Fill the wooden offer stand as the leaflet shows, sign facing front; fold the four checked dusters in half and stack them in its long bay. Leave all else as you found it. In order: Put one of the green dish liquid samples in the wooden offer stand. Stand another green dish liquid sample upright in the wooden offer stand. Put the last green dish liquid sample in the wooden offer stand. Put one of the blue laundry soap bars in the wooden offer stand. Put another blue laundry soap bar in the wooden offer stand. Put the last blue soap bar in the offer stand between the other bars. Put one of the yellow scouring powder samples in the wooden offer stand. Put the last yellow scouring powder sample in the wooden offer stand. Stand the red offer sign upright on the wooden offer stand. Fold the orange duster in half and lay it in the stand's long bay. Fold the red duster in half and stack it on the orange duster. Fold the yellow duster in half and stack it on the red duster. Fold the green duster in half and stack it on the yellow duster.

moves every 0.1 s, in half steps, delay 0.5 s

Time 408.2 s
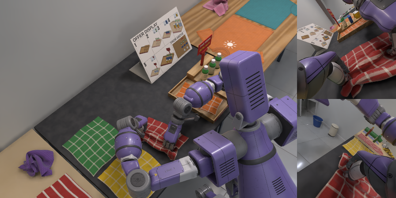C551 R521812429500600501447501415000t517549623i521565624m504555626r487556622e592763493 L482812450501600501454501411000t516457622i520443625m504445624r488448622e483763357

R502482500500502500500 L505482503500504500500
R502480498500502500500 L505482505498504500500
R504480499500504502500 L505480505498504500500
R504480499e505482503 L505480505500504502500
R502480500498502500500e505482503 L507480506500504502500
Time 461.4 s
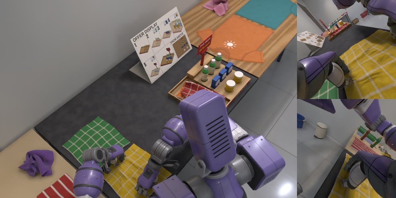C551 R491812372498600498434497425029t515524625i521568625m504568625r487568621e556759447 L454813407501600501435502424014t515468624i521441625m504438625r488444622e439767317

hold
Rt500500499i500503500m500503500r500503500 Lt500503500i500497500m500497500r500496500
R500498500t500493500i500508500m500508500r500509500 Lt500508500i500492500m500492500r500492500
Rt500487500i500513500m500513500r500514500 L500498500t500513500i500487500m500487500r500487500
Ri500511500 Lt500512500i500489500m500489500r500488500
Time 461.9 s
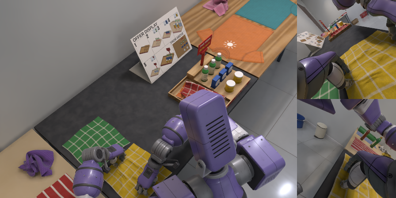C551 R491812373498600498434497425033t515520626i521568625m504568625r487568621e557759448 L454811407501600501434502425024t515473624i521435625m504434625r487438621e439767317

Lr500493500
R502500502
Li500499500m500499500
L500500502
hold
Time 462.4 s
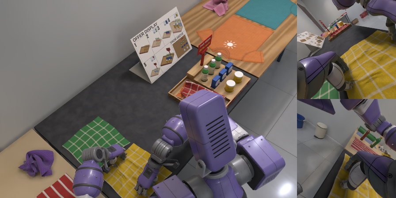C551 R491811373498600498434497425043t515518625i521576625m504576626r487577621e557759448 L454811407501600501434502425041t515481624i521425625m504424625r487424622e439767317

R500500502
hold
hold
hold
hold
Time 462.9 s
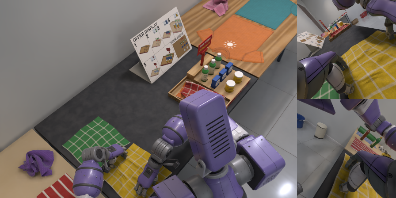C551 R491811373498600498434497425055t515512625i521582625m504582626r487583621e557759448 L454811408501600501434502425056t515489624i521418625m504418625r487417622e439767318

R502500500502500498500
R504500503 L502500502
R504502503502500498500 L504502503
R503504505 L503504505
R502504502500500498500 L504504503
R502504502500500498500 L502504502
R502506500 L502506500
R502508500 L500508500
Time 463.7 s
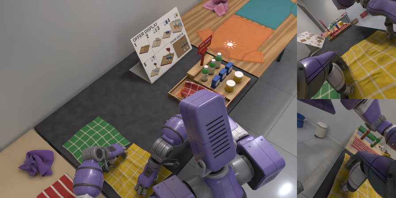C551 R491811373499600499434498424055t515512625i521582625m504582626r487583621e557759448 L454811408501600501434502425056t515489624i521418625m504418625r487417622e439767318

R500506500 L500506500
R500508500
Rm501501500 Lt500500501
Rt501500500 L498506500500500500500
hold
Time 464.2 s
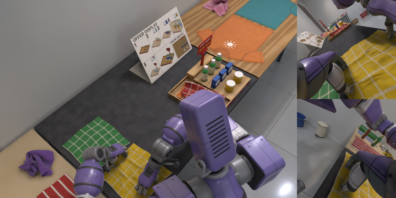C551 R492812374500600500434500425055t515512625i521582625m504582626r487583621e557759448 L455812409501600501434502425056t515489624i521418625m504418625r487417622e439768319

hold
R502508502t501503500i500497500m500498500r500497500 L502508502t500498500i500503500m500503500r500503500
R505508505t500509500i500492500m500492500r500492500 L504508503t500492500i500508500m500508500r500508500
R507508507t500512500i500488500m500488500r500488500 L503506505t500488500i500512500m500512500r500512500
R505508507t500512500i500488500m500488500r500489500 L505506505t500488500i500511500m500511500r500511500
R505508505t501504500i500498500m500499500r500496500 L505506507t501490499i500502500m500501500r500504500
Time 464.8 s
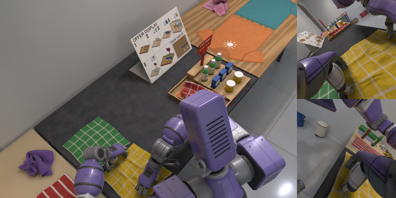C551 R492813374500600500434500425056t515511624i521582625m504582625r487583621e557759448 L455812409501600501434501425056t515489625i521418625m504418625r487417622e439768319

R503508505500500500500t501514498i500494499m500499499r500497500 L507508507t501480497i500505499m500501499r500502500
R503508507t503523495i500489497m500496498r500497500 L507508507t502471494i500510497m500504498r500502500
R505508507t503525494i499486497m500493498 L507506507
R505506507t502520495i499488498m500494499r500497500 L507506507t502478495i499509498m500507499r500505500
R505504505t501510497i500490498m500494500r500496500 L505502505t501490498i499506499m500506500r500506500
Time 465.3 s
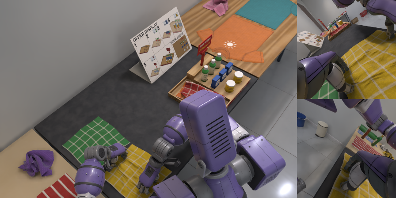C551 R493812375500600500434500425039t514517625i521572626m504571625r487570621e558759449 L456812409500600501434501425043t514488625i521430625m504429625r487430622e439768319

R504504503t500502500i500494499r500495500 Lt500497500m500505500r500506500
Rt499497502i500497500r500495500 Lt499503502i500501501m500503501r500506500
Rt499494503i500500501m500499501r500496500 Lt499506503r500505500
R502504502t499493503i500501501r500497500 Lt499507503i501499502m500502501r500504500
R502504502t499494502m500499501r500497500 Lt499506502r500503500
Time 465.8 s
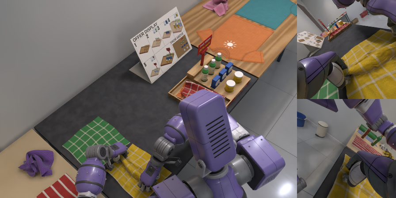C551 R494813377500600500434499425006t517542619i520562623m504566623r487567621e560759450 L457813411501600501434502425006t517459619i521441622m504435623r487434622e438769321

Rt499495502 Lr500503500
Rt500495502i500502501r500498500 L498504500t500503501m500502501r500503500
Lt500503501
Rt500498500i500500501m500498500r500499500 Lt500501500m500503500
Rt500506498i500496499m500496499r500499500 L498504500t501492498i500505499m500505499
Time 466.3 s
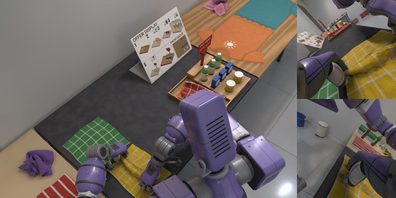C551 R494813377499600500434499425009t516538622i521559624m504564624r487560621e560759450 L458813411501600502434502425008t516464622i521443624m504438624r487442622e438769321

R502506502t501514495i500491497m500493498 Lt501484495i499509497m500507498
Rt502516494i500490496m500493498 Lt502482493i499510496m500507497r500501500
Ri500490497r500499500 L500504500t501486495i499508497m500506498r500502500
Rt501510496m500497500r500498500 Li500509497m500505498
Ri499490497
Rt501511496i499489497m500498500r500498500 Lt501486494i500510496m501506498r500502500
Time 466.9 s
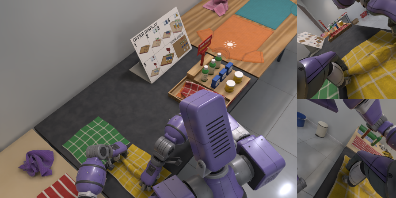C551 R494813377499600500434499425007t516538622i521559625m504562624r487557621e560759450 L458813411501600502434502425005t516463622i521445624m504440625r487445622e438769321

Ri499489496m500497499r500498500 Lt501485494i499511496
Rt502512495i500488496r500498500
Rt502513495m500497499r500498500
Lt501484494i499511496m500505499r500501500
Ri499488496
Rm501497499r500499500 Lt501483493r500501500
Rt501514494i499487495 Li499512495m500505498r500502500
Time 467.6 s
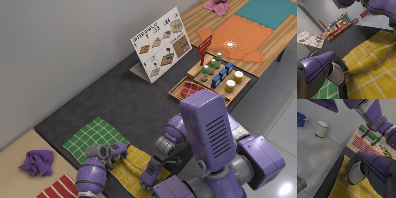C551 R494813377499600499434499425000t516544621i520557625m504555623r487554622e560759450 L458813411501600502434502425000t516460622i521446624m504445624r487448622e438769321

Rt501513494
R502506502t500505497i499494497m500502500r500504500
R504504503t499491502i500505500m499509502r500509500 Lt502482493
R504500503498500500500t499483503i500511501m499513502r500514500
R504498503498500502500t499481503i500512500m500512501r500512500
R502496502t500488502i500511501r500508500 Lm500506498
R499496504500500502500t500493501i500505500 Li500513495
R501498504t500498500i500500501
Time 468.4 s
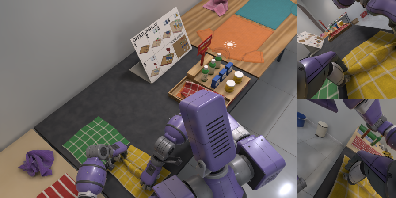C551 R494813377499600499434499425000t516543621i521557625m505555624r487554622e560759450 L458813411501600502434502425000t516460623i520446625m504446624r487451622e438769321

Ri500498500
R502500502t500501500 Li499513495r500501500
Rm500499500 Lt502481492
hold
R500500502 Lm501506498
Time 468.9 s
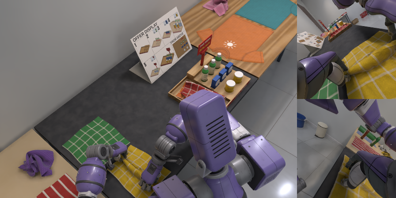C551 R495812378498600498434497425030t515524625i521570625m504569625r487568622e562760451 L458813411501600502434502425000t516460623i521446625m504447624r487451622e438769321

Li499513495
hold
R500500500 Lt502480492
Li499513494r500501500
hold
R500506502498500500500 Li500514494m500506497
R502510502 Lt502480492
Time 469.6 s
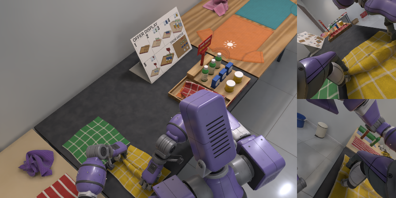C551 R495812378498600498434497425028t515525625i521568625m504568625r487568622e563760451 L458812411501600502434502425000t516461623i520447625m504448625r487452622e438769321

R502510502
hold
R500510500t500499500
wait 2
R498510500t500502500i500496500m500497500r500497500
R496510497t500504500i500495500m500496500r500495500
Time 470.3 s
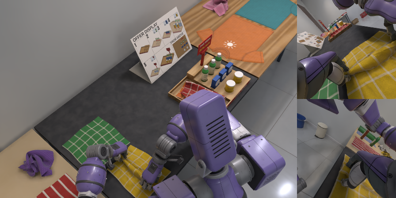C551 R496812378498600498434497425027t515526624i521568625m504568625r487568622e563761451 L458812411501600502434502425000t516461623i522447625m504447625r487453622e438769321

R495508495i500495500m500496500r500495500
R493510493t501500500i500494500m500496500r500495500
R491510492t500501500i500494500m500496501r500495500
R491510492i500494500m500496501r500495500
R493510494i500494500m500495500r500495500
R493510494i500494499m500494499r500495500
Ri500494499m500494499r500495500
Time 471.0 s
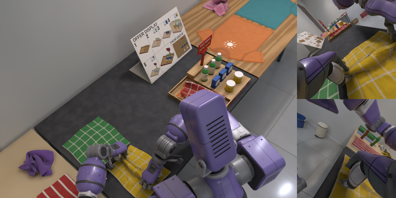C551 R495812378498600498434497425025t515524625i521564626m504564625r487564622e562760451 L458812411501600502434502425000t516461623i523447625m504448625r487453622e438769321

Ri500494500m500495500r500495500
Rt500508499m500496500r500494500
Ri500495499m500496500r500494500
Rm500495500r500495500
Rm500495500
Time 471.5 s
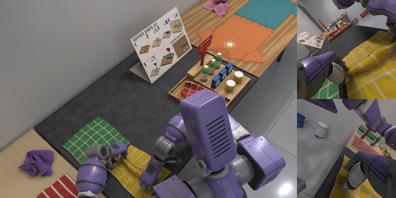C551 R494812376499600498434498425024t515518625i521555626m504558625r487557622e560760450 L458812411501600502434502425000t516461623i523447625m504448625r487453622e438769321

Rt500513499m500500499
Rt501522496i499495498m500498498
Rt502531492i499490495m500496497
Rt502534491i499489495m500494498
hold
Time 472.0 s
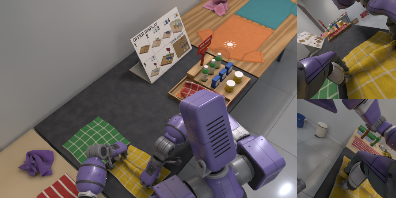C551 R494812376499600498434498425018t515517625i521548625m504551625r487549622e560760450 L458812411501600502434502425000t516461623i523447625m504447625r487453622e438769321

hold
Rt503523492i501490495m500497499
Rt503524492
hold
R500506500500500500500e504496503
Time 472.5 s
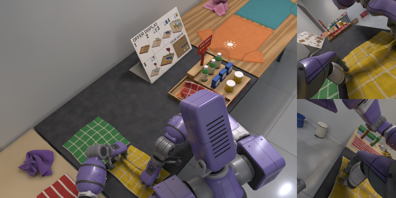C551 R494813376499600498434498425000t515529624i521543623m504546623r487547622e560760450 L458812411501600502434502425000t516461623i523447625m504448625r487453622e438769321

R504506503t502524492
R507504506i497490495
R509504508m501497499
R505504507500500498500
hold
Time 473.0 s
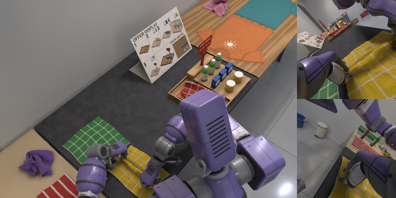C551 R494813376498600498434497425000t515531624i522544623m504543623r487547622e560761450 L458812411501600502434502425000t516461623i523447625m504448625r487453622e438769321

Rt503522492
hold
hold
hold
hold
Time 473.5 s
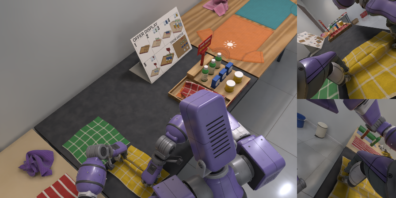C551 R495813378499600498434498425000t515533624i520546624m504544624r487547622e562760451 L458812411501600502434502425000t516460623i523447625m504447625r487453622e438769321

hold
R502502500 L498504500
R502500502 L498502500
R500498502 L498500500
R500496500 L498496500
R500494498 L498494500
R500492500 L500490502m501506497
R500490502 L500488502
R500486502 L501486504
R502484502 L501484504
R501484504502500500500 L501482504
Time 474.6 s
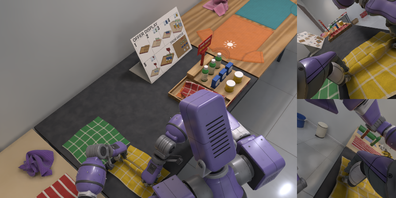C551 R495812378499600498434498425000t515534624i520546624m504544624r487547622e562759451 L458812411501600501434502425000t516460623i523447625m503448625r487453622e438769321

R501482506 L501480506498500502500
R503480507 L503480507
R503480507500500498500 L503480507
R501480506 L501480506
R501480506 L501480506
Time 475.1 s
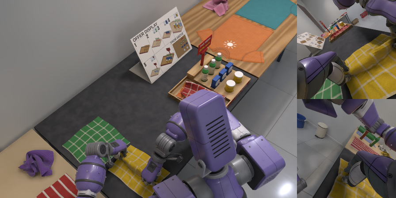C551 R495808378499600499434498425000t515534624i520546624m504544624r487547622e562758451 L458808412501600501434502425000t516460623i523447625m504448625r487453622e438768322

R502480509 L504480509
R506480511e511486504 L507480514
R510478519e517482506 L510478519
R514476523 L513476525
R516476530 L515476528500500502500
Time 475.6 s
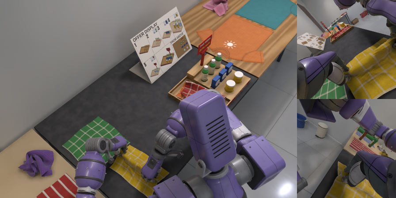C551 R496804380500600500434499425000t515534624i520546624m504544624r487547622e563755451 L458803413500600500434501425000t516460623i523447625m504448625r487453622e438768325

R520476533 L518476532
R520476533 L520476533
R520478533 L520476533e500490539
R520476533 L520476533
R520476533 L520476533
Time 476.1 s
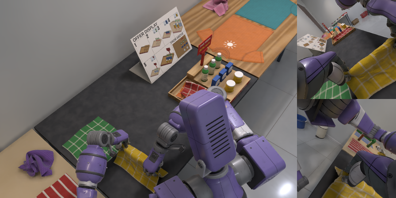C551 R498797385500600500434499425000t515534624i520546624m504544624r487547622e568751453 L461797419500600500434500425000t516460623i523447625m504448625r487453622e437768331

R519476535 L520476533
R519476535 L520476533
R519476535 L518476532
R520476533 L518476532
R518478530 L518478530
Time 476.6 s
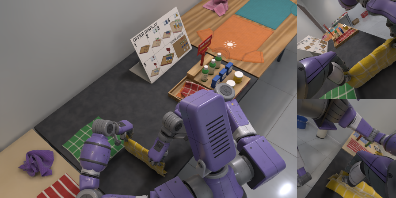C551 R503791393499600500434499425000t515534624i520546624m504544624r487547622e577751456 L466791427500600500434500425000t516460623i523447625m504448625r487453622e437766342

R515482526 L515482526
R509486516e516490501 L509486518
R506492511 L506492511
hold
hold
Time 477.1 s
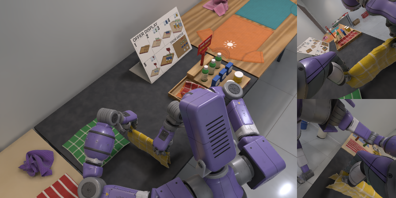C551 R509784402500600499434499425000t515534624i520546624m504544624r487547622e586750458 L471784435500600500434500425000t516460623i523447625m504448625r487453622e438764353

R500500500
hold
hold
hold
hold
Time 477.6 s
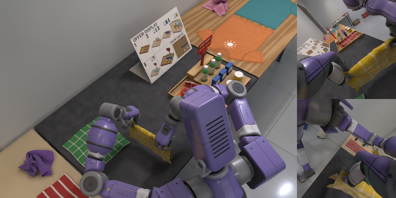C551 R511781407500600499434499425000t515534624i520546624m504544624r487547622e590749459 L473781440500600500434500425000t516460623i523447625m504448625r487453622e440763359

hold
hold
hold
B501499500
B502495500
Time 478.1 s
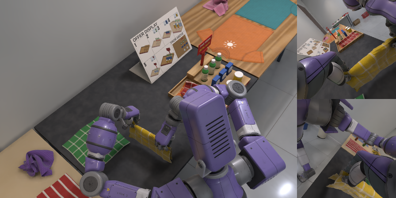C551 R511781407500600499434499425000t515534624i520546624m504544624r487547622e589749459 L473781440500600500434500425000t516460623i523447625m504448625r487453622e440763359

B504490500
B506485500
B507480501
B509477501
B511473501
B512470500
B513467501
B513465501
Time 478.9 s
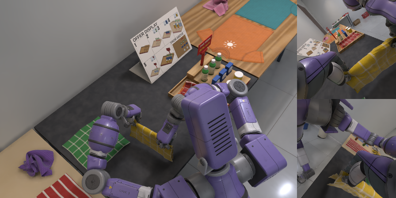C551 R513781409500600500434500425000t515534624i520546624m504544624r487547622e592749462 L475781442500600500434500425000t516460623i523447625m504448625r487453622e442763362

B514464501
B514464501
B515463501
B514463500
B514464500
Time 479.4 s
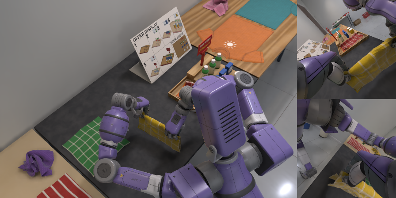C551 R524781422500600500434500425000t515534624i520546624m504544624r487547622e602749475 L486781455500600500434500425000t516460623i523447625m504448625r487453622e453763374

B514465501
B512469501
B511471501
B510474501
B509478500
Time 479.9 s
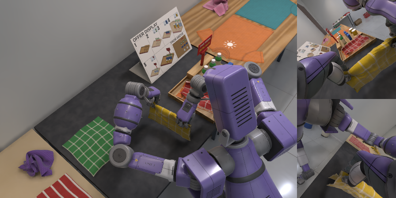C551 R537781438500600499435499424000t515534624i520546624m504544624r487547622e616749491 L499781471500600500435500424000t516460623i523447625m504448625r487453622e466763390

B507482500
B505486500
B504491501
hold
hold
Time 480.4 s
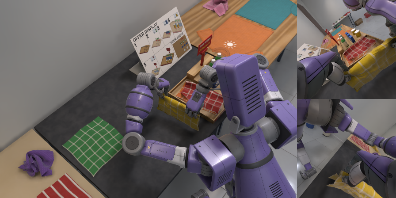C551 R549781452500600499435499424000t515534624i520546624m504544624r487547622e627749505 L511781485500600500435500424000t516460623i523447625m504448625r487453622e478763403

hold
hold
hold
hold
hold
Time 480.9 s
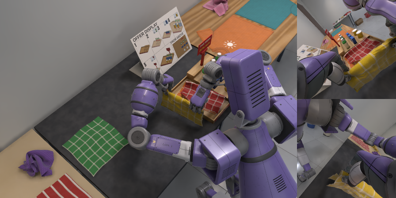C551 R553781458500600499435499424000t515534624i520546624m504544624r487547622e631749510 L515781490500600500435500424000t516460623i523447625m504448625r487453622e482763409

hold
hold
hold
hold
hold
